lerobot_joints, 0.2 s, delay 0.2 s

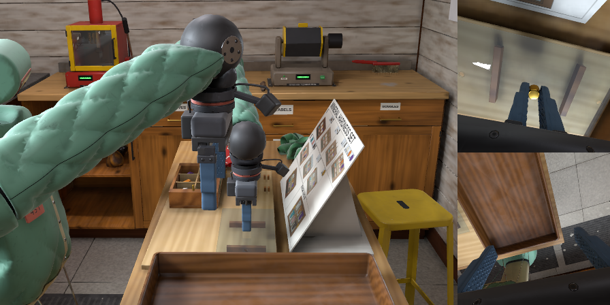R joints 131 62 -98 107 -63 110 -131, 632 -378 315, 0 0 -100, 0 -100 0, 110. L joints 122 28 -115 114 113 -72 79, 655 4 52, 0 0 -100, 4 -100 0, 15. Torso joints 468. Camera 730 -1106 628, -10 94 -34, 100 10 -1
{"right_j1.pos": 130.6, "right_j2.pos": 61.9, "right_j3.pos": -98.2, "right_j4.pos": 107.4, "right_j5.pos": -63.2, "right_j6.pos": 110.2, "right_j7.pos": -131.1, "right_grip.pos": 100, "left_j1.pos": 122.3, "left_j2.pos": 27.6, "left_j3.pos": -115.1, "left_j4.pos": 113.9, "left_j5.pos": 112.9, "left_j6.pos": -71.5, "left_j7.pos": 78.7, "left_grip.pos": 13, "t1.pos": 468.0}

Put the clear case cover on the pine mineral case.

{"right_j1.pos": 130.6, "right_j2.pos": 61.8, "right_j3.pos": -98.2, "right_j4.pos": 107.3, "right_j5.pos": -63.1, "right_j6.pos": 110.2, "right_j7.pos": -131.0, "right_grip.pos": 100, "left_j1.pos": 126.4, "left_j2.pos": 30.8, "left_j3.pos": -113.2, "left_j4.pos": 115.2, "left_j5.pos": 116.7, "left_j6.pos": -75.3, "left_j7.pos": 77.0, "left_grip.pos": 0, "t1.pos": 467.5}
